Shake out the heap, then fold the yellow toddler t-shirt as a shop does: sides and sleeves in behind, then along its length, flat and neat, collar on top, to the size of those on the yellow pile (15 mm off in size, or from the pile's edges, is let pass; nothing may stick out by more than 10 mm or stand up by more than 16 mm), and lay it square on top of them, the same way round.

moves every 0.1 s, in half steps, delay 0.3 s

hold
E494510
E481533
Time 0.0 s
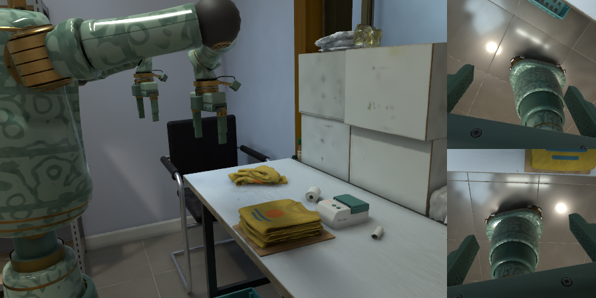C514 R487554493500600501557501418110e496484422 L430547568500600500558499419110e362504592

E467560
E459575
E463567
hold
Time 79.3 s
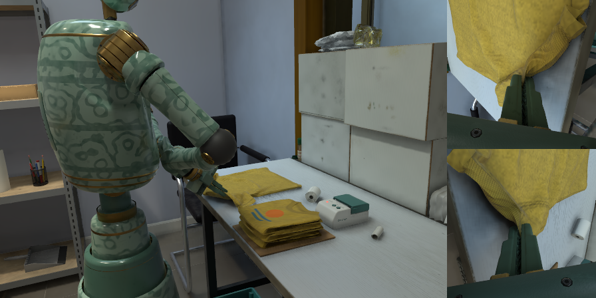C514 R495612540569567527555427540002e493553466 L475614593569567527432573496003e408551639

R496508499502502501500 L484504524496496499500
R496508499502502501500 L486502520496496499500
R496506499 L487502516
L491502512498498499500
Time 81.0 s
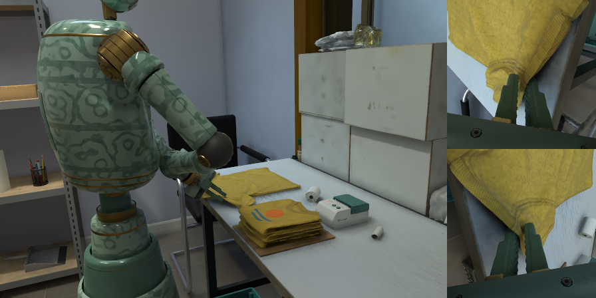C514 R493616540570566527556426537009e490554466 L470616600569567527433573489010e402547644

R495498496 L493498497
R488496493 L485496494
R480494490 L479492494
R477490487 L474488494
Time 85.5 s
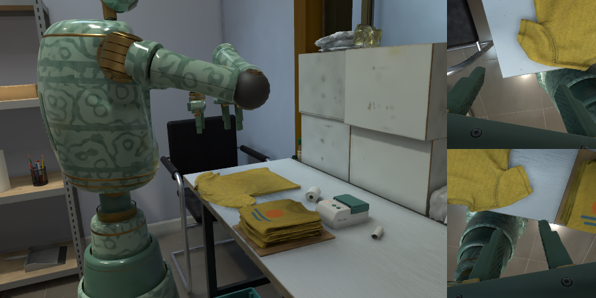C514 R505554531504600500570498429041e514517462 L473570620502600502496502400085e411516659

hold
hold
R501498498
L500498500
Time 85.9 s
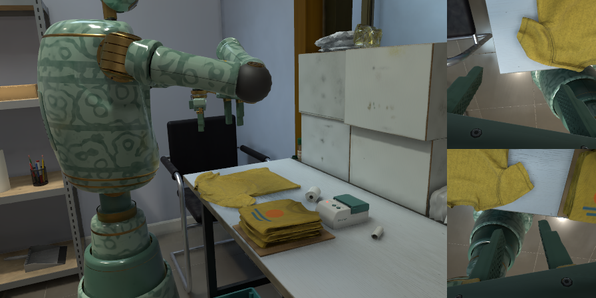C514 R506551531500600500565500424041e515514461 L474568620500600500502500400090e412515659

R498498499e505500504 Le503500503
Re509502505 Le504504506
Re509502504 Le504508506
R500496500e509500504 Le504510506
Re511502504 Le504512506
Re513502505 L498498499e506516507
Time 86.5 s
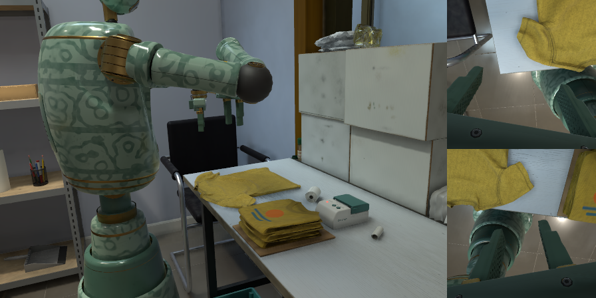C514 R506551531500600500565500424041e516514461 L474568620500600500502500400090e412516660

Re513502505 Le508516507
Re515502506 Le508518507
Re515504506 Le510520508
Re515504506 Le512520509
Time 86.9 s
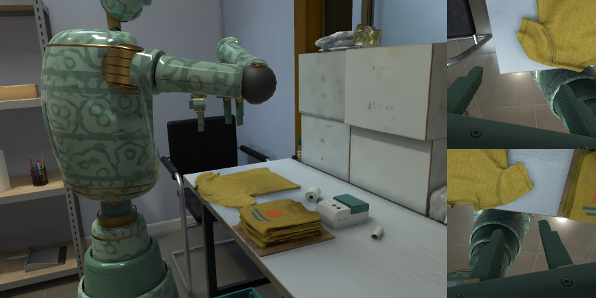C514 R506551531500600500565500424041e518515462 L474568620500600500502500400090e413518661

Re515504506 Le512520509
Re515502506 Le512520509
Re513504505 Le512520509
R499500497e512504507 Le512520507
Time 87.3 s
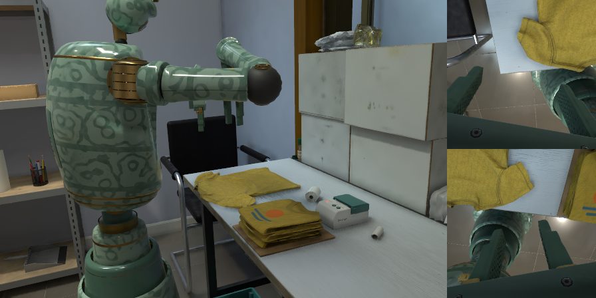C514 R506550531500600501565500424041e521516463 L474568620500600500502500400090e415523663

Re511504504 L500500500e512520507
Re510504506 Le512518507
Re510506508 Le512518507
R498500499e510504508 Le512518507
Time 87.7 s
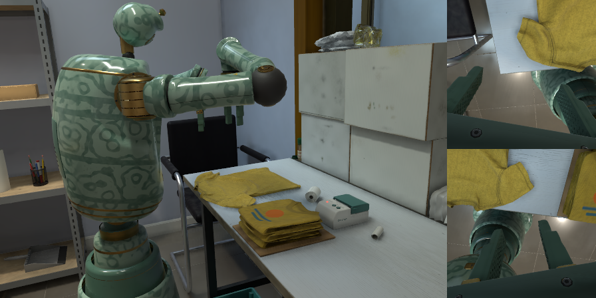C514 R506550531500600501565500424041e524517464 L474568620500600500502500400090e417527665

R498500499498500499500e508504507 L500502500e513518505
R500500500e507500505 Le511516504
R500500500e501492498 Le511512504
Re497482492 Le509512504
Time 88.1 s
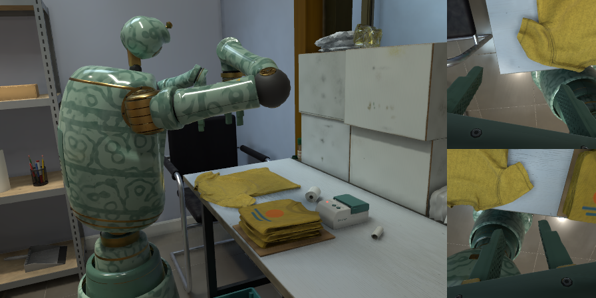C514 R506550531500600501565500424041e526518465 L474568620500600500502500400090e420531666

R498500499e492476488 Le507510503
Re490480492
R500502500e492482488 L498502499
Re494488493 L500502500
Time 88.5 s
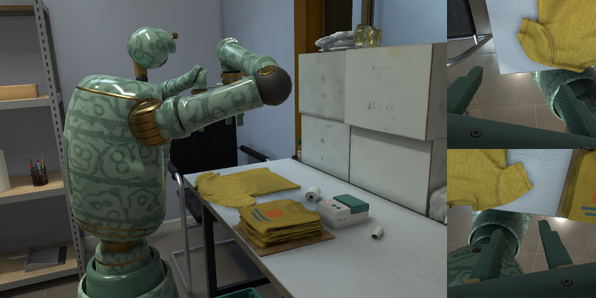C514 R506551531501600500565499424041e527516465 L474568620500600499502499400090e422534667

hold
hold
hold
R498500499 B500503500
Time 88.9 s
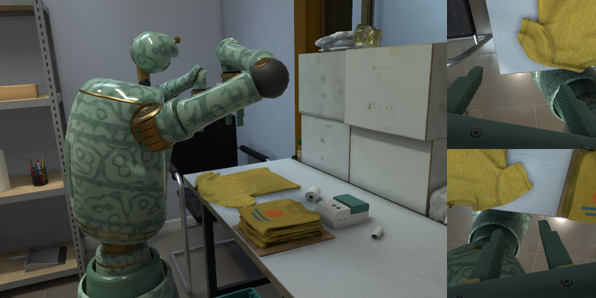C514 R506551531501600500565499424041e525512463 L474568620500600499502499400090e423535668

B500512500
B500524500
B500533500
B500533500
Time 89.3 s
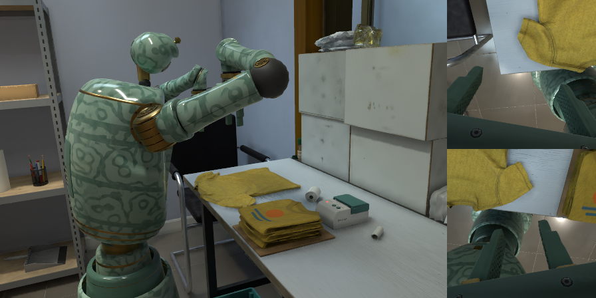C514 R506551531501600500565500424041e525512463 L474568621500600500502500400090e423535668

B500524500
hold
hold
hold
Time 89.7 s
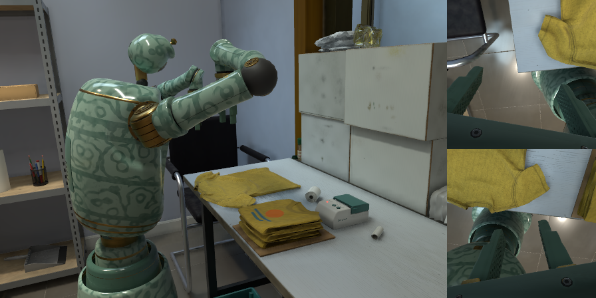C514 R500551545501600499565499424041e520512474 L469569634500600499502499400090e418535679

hold
hold
hold
hold
